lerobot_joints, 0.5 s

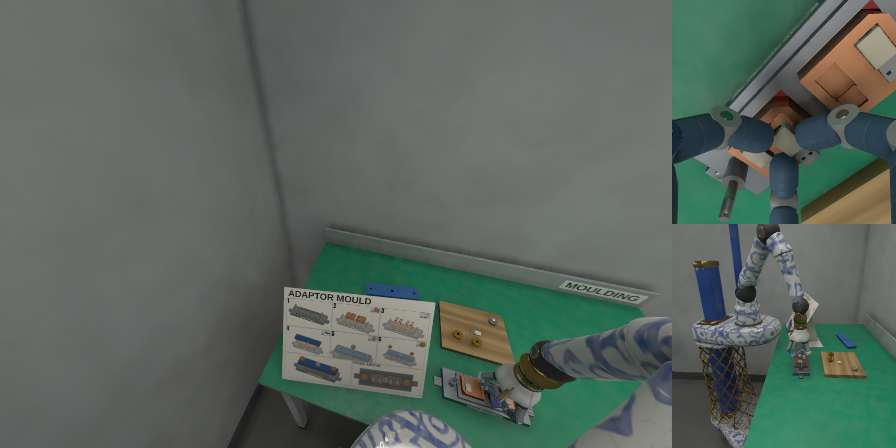R joints 31 33 13 129 -21 19 -26, 386 -116 54, 0 0 -100, 91 42 0, 16, tips 0 -16 131, 15 8 132, -13 8 132. Torso joints 577. Base. Camera 15 192 812, 68 37 -63, 48 -88 0
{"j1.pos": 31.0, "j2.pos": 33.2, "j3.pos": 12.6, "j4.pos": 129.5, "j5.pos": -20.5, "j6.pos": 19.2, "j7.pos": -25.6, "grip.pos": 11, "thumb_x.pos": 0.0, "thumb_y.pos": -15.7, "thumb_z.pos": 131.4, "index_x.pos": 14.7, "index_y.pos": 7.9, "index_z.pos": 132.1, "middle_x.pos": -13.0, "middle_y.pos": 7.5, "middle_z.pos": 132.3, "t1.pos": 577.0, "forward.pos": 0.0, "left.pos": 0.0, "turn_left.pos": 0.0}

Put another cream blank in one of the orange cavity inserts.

{"j1.pos": 27.6, "j2.pos": 33.7, "j3.pos": 9.4, "j4.pos": 130.0, "j5.pos": -22.3, "j6.pos": 16.9, "j7.pos": -23.4, "grip.pos": 0, "thumb_x.pos": 0.0, "thumb_y.pos": -15.4, "thumb_z.pos": 131.6, "index_x.pos": 12.6, "index_y.pos": 7.4, "index_z.pos": 131.1, "middle_x.pos": -10.8, "middle_y.pos": 6.8, "middle_z.pos": 131.1, "t1.pos": 577.0, "forward.pos": 0.0, "left.pos": -0.1, "turn_left.pos": 0.0}
